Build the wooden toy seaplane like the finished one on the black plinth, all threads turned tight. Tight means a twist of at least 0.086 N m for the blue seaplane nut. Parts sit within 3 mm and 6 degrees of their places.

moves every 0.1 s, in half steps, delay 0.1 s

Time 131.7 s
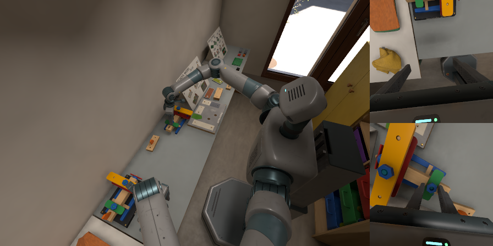C550 R479744462500600501511501401041e554651493 L478693294500600500536500593128e518603222

R502498499499348498500
R502498499500348500500e495506497
R502498499500350500500
R503498500500350500500
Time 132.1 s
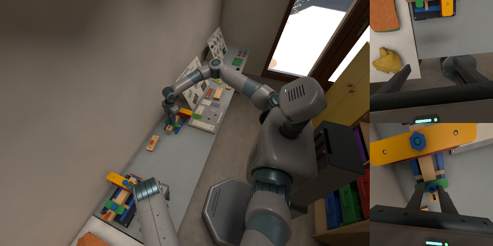C550 R479744462500600501582500443041e554652493 L477693294500600500536500593128e518603222

R503498500500350500500
R503498500500350500500e500508500
R501498502500350500500
R501498502500350500500
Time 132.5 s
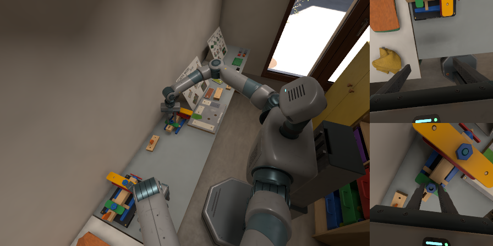C550 R479743462500600500597500524041e554653494 L478693294500600500536500593128e518603222

R503498500500348500500e497502497
R503498500500348500500
R503498500500350500500
R503498500500372500500
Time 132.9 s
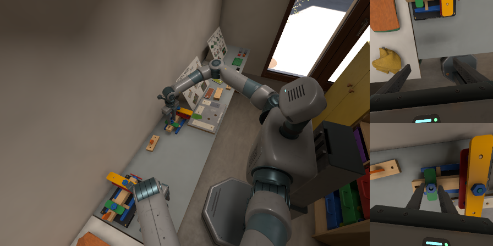C550 R479743462500600500545500589041e555653494 L477693294500600500536500593128e518603222

R503498500500416500500
hold
R501498502500484500500
hold
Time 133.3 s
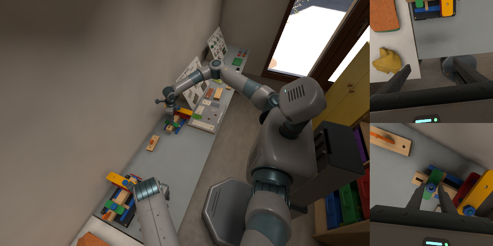C550 R479743462500600500510500599041e555654494 L477693294500600500536500593128e518603222

hold
R502500499
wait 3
R504500502
hold
hold
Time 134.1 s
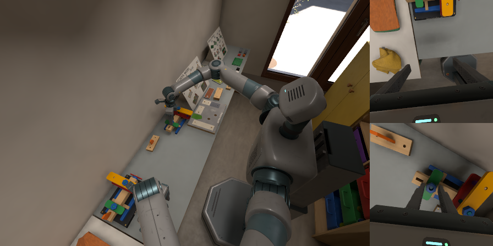C550 R479744462500600500510500600041e555654494 L477693294500600500536500593128e518603222

hold
R503498500500500500460
hold
hold
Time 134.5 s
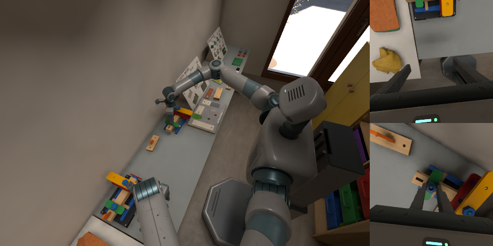C550 R479744462500600500510500600029e555654494 L477693294500600500536500593128e518603222

hold
R503498500500504500500
R503498500500532500500
R503498500500568500500e493496495
R503498500500604500500
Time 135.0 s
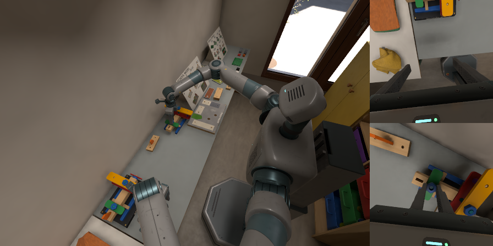C550 R479744462500600500524500597029e555654494 L477693294500600500536500593128e518603222

R503498500500630500500
R503498500500642500500
R503498500500648500500e492494494
R503498500500650500500
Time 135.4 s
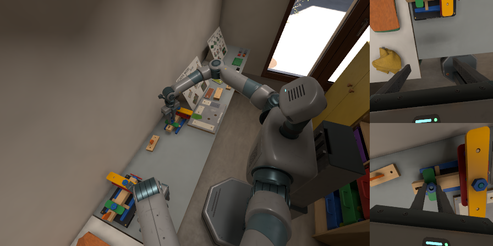C550 R479744462500600500584500554029e555653494 L478693294500600500536500593128e518603222

R503498500500650500500
R503498500500650500500
R501498502500650500500
R503498500500652500500
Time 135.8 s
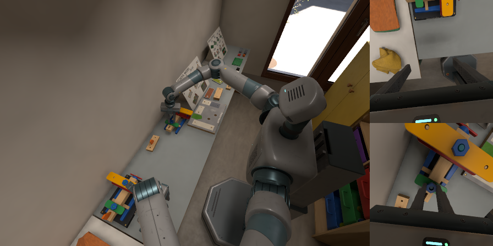C550 R479744462500600500596500472029e554652494 L477693294500600500536500593128e518603222

R503498500500652500500e493498495
R504498502500650500500
R503498500500650500500
R503498500500650500500e493496495
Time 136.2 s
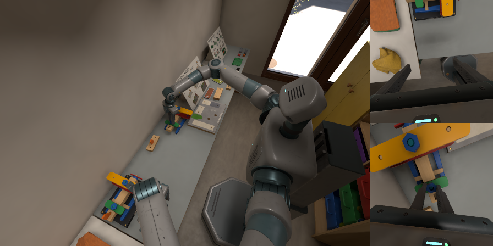C550 R479744462500600500542500409029e554652494 L477693294500600500536500593128e518603222

R503498500500652500500
R503498500500650500500
R503498500500650500500e492492494
R503498500500650500500
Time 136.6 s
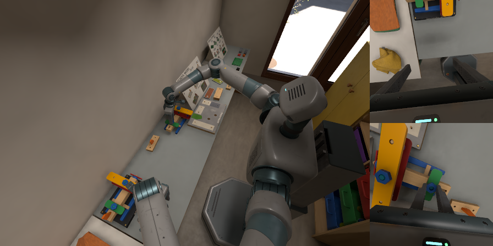C550 R479744462500600500460500409029e554651493 L478693294500600500536500593128e517603222

R503498500500652500500
R503498500500652500500
R503498500500650500500
R502498499500650500500e492492494
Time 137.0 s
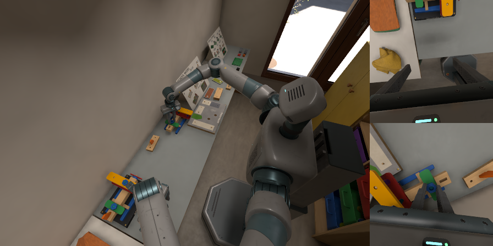C550 R479744462500600500404500470029e554650493 L477693294500600500536500593128e518603222

R502498499500650500500
R502498499500648500500
R502498499500612500500
R503498500500566500500
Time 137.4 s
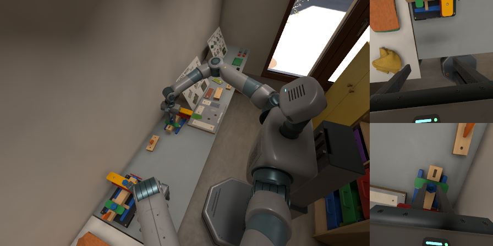C550 R479744462500600500412500548029e553648493 L478693294500600500536500593128e518603222

hold
R503498500500510500500
hold
hold
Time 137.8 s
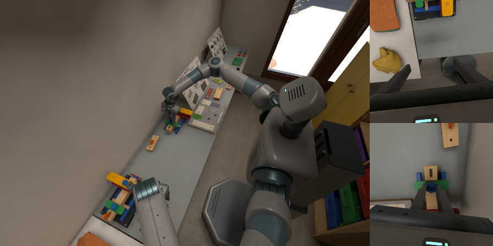C550 R479744462500600500419500559029e553648493 L478693294500600500536500593128e518603222

hold
R503498500500500500512
hold
hold
hold
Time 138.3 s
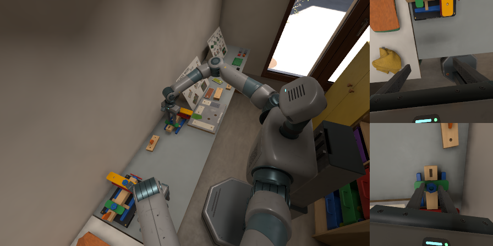C550 R479744462500600500419500559041e553648493 L478693294500600500536500593128e518603222

R501498502500486500500
R503498500500454500500
R503498500500416500500
R503498500500384500500
R502498499500366500500e499506498
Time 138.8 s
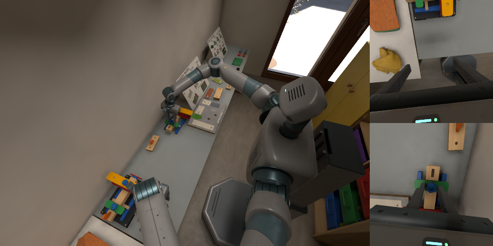C550 R479744462500600500406500533041e553649493 L477693294500600500536500593128e518603222

R500498500500356500500
R500498500500352500500
R503498500500350500500
R503498500498350501500e500504500
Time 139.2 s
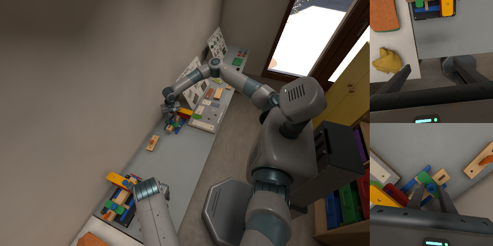C550 R479744462501600500411501455041e553650493 L478693294500600500536500593128e518603222

R503498500498350501500
R501498502498350501500
R503498500500348500500
R503498500500348500500
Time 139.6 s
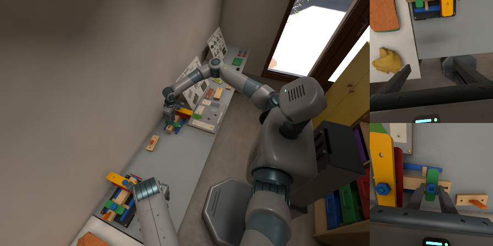C550 R479744462500600500475500403041e554651493 L478693294500600500536500593128e518603222

R503500500500350500500
R503500500500350500500e499504498
R503498500500350500500
R501498502500350500500
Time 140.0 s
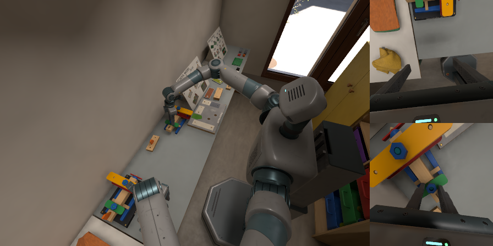C550 R479745462500600500557500418041e554652494 L477693294500600500536500593128e518603222

R500498500500350500500
R501498502500350500500
R503498500500348500500e499502498
R503498500500348500500
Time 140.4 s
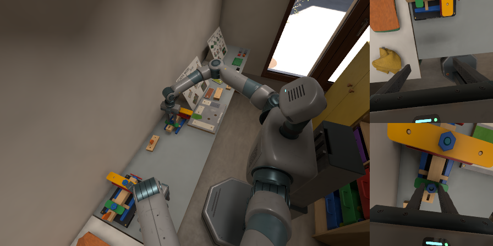C550 R479744462500600500599500488041e554653494 L477693294500600500536500593128e518603222

R503498500500350500500
R503498500500350500500
R503498500500350500500
R503498500500350500500
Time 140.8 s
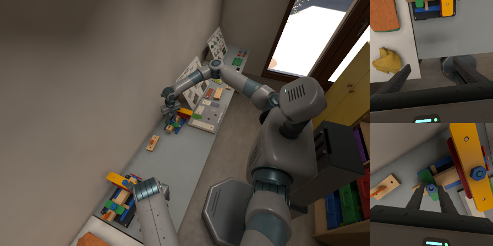C550 R479744462500600500574500567041e555654494 L478693294500600500536500593128e518603222

R502498499500364500500e496504498
R503500500500406500500
R502498499500450500500
hold
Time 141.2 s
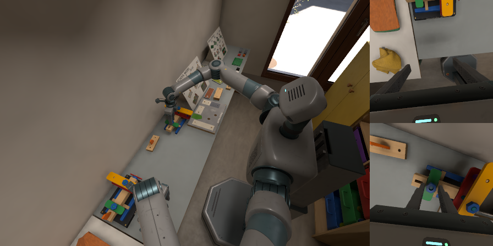C550 R479744462500600500515500599041e555654494 L478693294500600500536500593128e518603222

hold
hold
R501498502500500500460
hold
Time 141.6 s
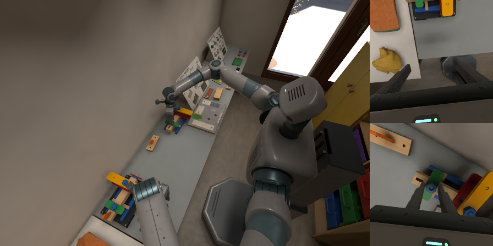C550 R479744462500600500510500599041e555654494 L478693294500600500536500593128e518603222

hold
hold
hold
R503500500500526500500
R503500500500560500500
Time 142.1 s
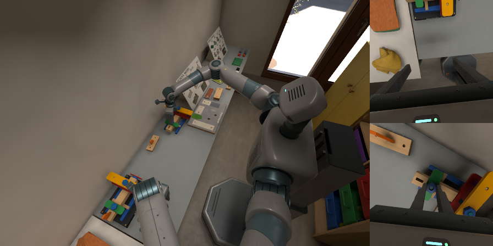C550 R479744462500600500511500599029e555654494 L478693294500600500536500593128e518603222

R503500500500598500500
R503500500500624500500e496498498
R503500500500640500500
R503500500500646500500
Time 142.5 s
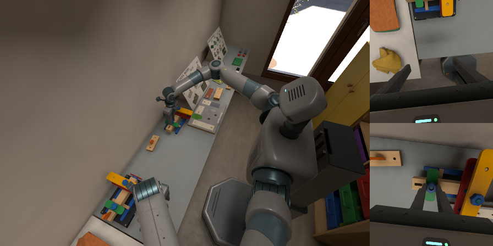C550 R479744462500600500561500579029e555654494 L477693294500600500536500593128e518603222

R503500500500650500500e495496497 Le497498505
R503500500500650500500
R503500500500650500500
R503500500500650500500
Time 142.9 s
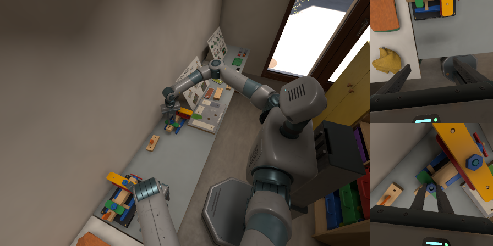C550 R479744462500600500600500508029e554653494 L478693294500600500536500593128e518603222

R503500500500650500500e497496497
R503500500500650500500
R503500500500650500500
R503500500500652500500
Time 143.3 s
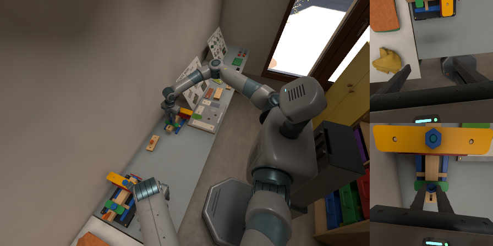C550 R479745462500600500572500430029e554652493 L477693294500600500536500593128e518602222

R503500500500652500500e497496497
R503500500500652500500
R503500500500650500500
R503500500500650500500
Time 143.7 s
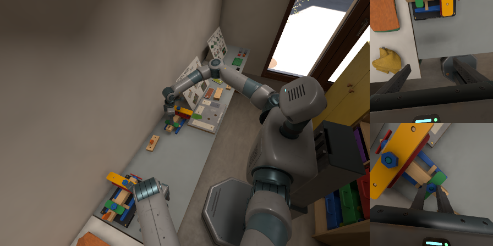C550 R479745462500600500494500400029e554651493 L478693294500600500536500593128e518603222

R503500500500650500500e492492494
R503500500500650500500
R503500500500650500500
R503500500500650500500
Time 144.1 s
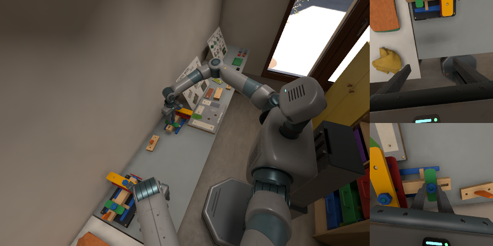C550 R479745462500600500421500438029e554650493 L478693294500600500536500593128e518603222

R503500500500650500500
R503500500500650500500
R503500500500650500500e492492494
R503500500500622500500
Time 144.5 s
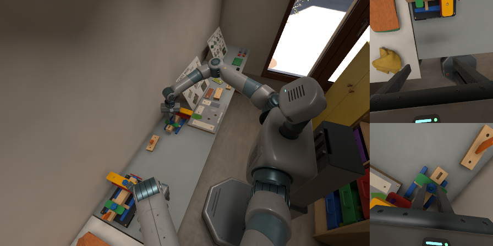C550 R479745462500600500402500518029e553649493 L477693294500600500536500593128e518603222

R503500500500576500500
hold
hold
hold
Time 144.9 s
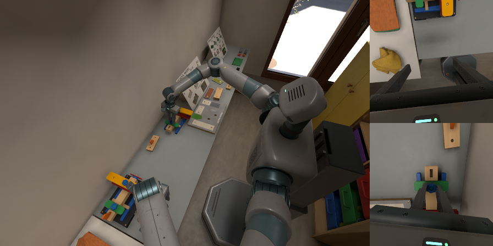C550 R479745462500600500418500558029e553648493 L477693294500600500536500593128e518603222

hold
R503498500500500500512
hold
hold
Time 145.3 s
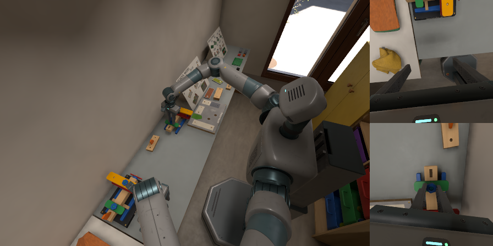C550 R479745462500600500419500558041e553648493 L478693294500600500536500593128e518603222

hold
R501498502500492500500
R501498502500462500500
R503498500500426500500
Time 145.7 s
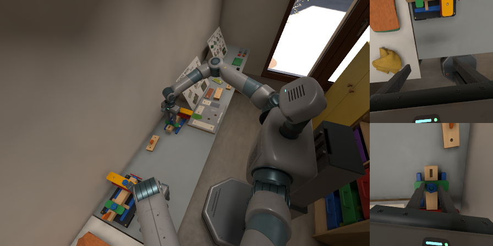C550 R479745462500600500415500553041e553648493 L478693294500600500536500593128e518603222

R503498500500390500500
R503498500500368500500
R503498500500356500500
R503498500500352500500e500508500
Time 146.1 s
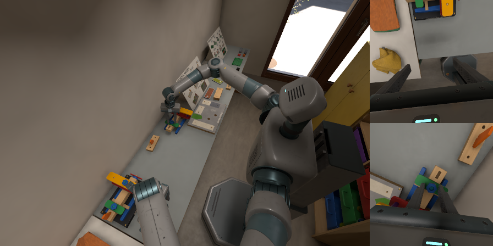C550 R479745462500600500401500489041e553650493 L478693294500600500536500593128e518603222

R503500500500350500500
R501498502498350501500
R501500502498350501500e500508500
R501498502500350500500
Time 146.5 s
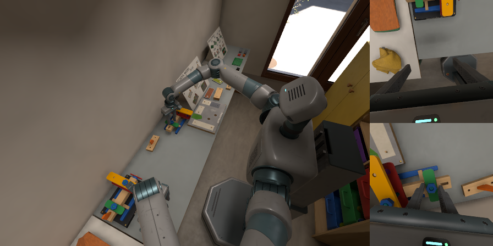C550 R479745462500600500443500418041e554651493 L478693294500600500536500593128e518603222

R503498500500350500500
R502498499500348500500
R503498500500348500500e500508500
R503498500500350500500
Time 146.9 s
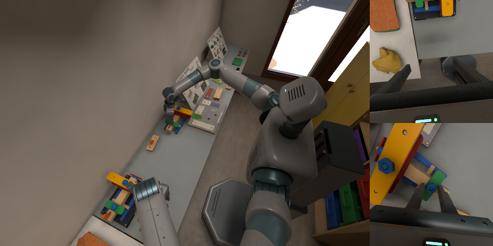C550 R479745462500600500524500403041e554652493 L477693294500600500536500593128e518603222

R503498500500350500500
R503500500500350500500e497504497
R503500500500350500500
R503498500500350500500
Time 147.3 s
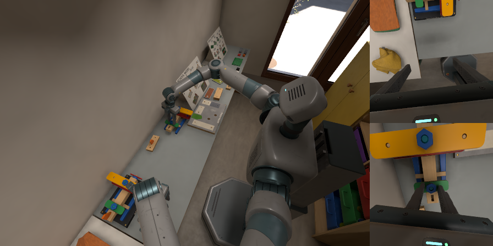C550 R479745462500600501589500454041e554653494 L478693294500600500536500593128e518603222

R500496500500350500500
R500498500500350500500e499504498
R503498500499348498500
R503498500499348498500
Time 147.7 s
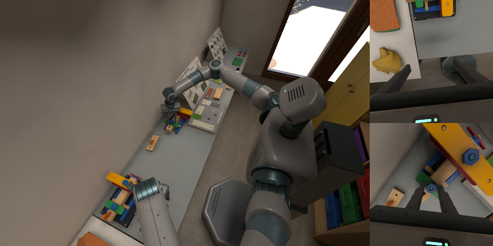C550 R479745462500600500593500537041e554653494 L477693294500600500536500593128e518603222

R503498500500350500500
R503500500500350500500e497504500
R503498500500358500500
R503498500500396500500
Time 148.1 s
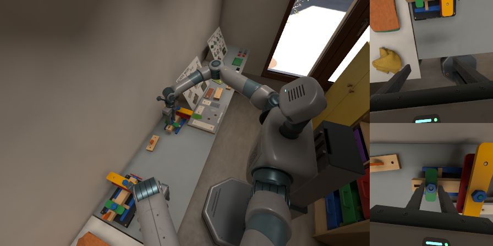C550 R479745462500600500535500594041e555654494 L478693294500600500536500593128e518603222

R502498499500442500500
hold
hold
hold
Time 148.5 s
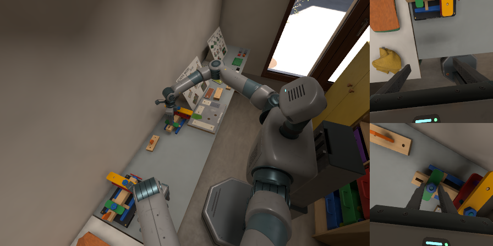C550 R479745462500600500510500600041e554654494 L478693294500600500536500593128e518603222

hold
R501498502500500500460
hold
hold
hold
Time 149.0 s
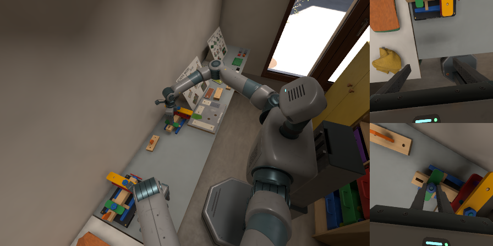C550 R479745462500600500510500600029e554654494 L478693294500600500536500593128e518603222

R503498500500520500500
R503498500500554500500
R503498500500590500500
R503498500500620500500e496498498
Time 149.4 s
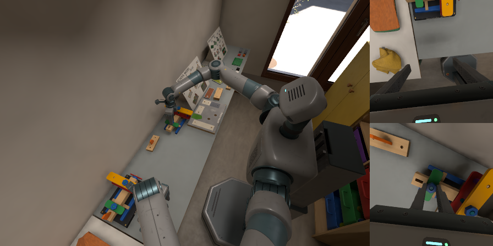C550 R479745462500600500526500597029e554654494 L477693294500600500536500593128e518603222

R503498500500638500500
R503498500500646500500
R503498500500648500500
R503498500500650500500e495496497
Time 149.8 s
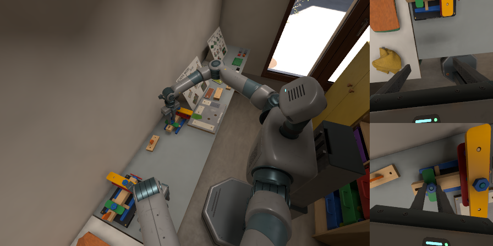C550 R479745462500600500586500552029e554654494 L477693294500600500536500593128e518603222

R503498500500650500500
R503498500500650500500
R503498500500650500500
R503498500500652500500e493494495 Le497498505
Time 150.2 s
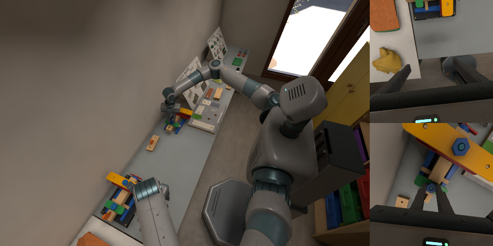C550 R479745462500600500595500470029e554653494 L477693294500600500536500593128e517602222

R503498500500652500500 Le497506503
R503498500500650500500
R503498500500650500500
R503498500500650500500
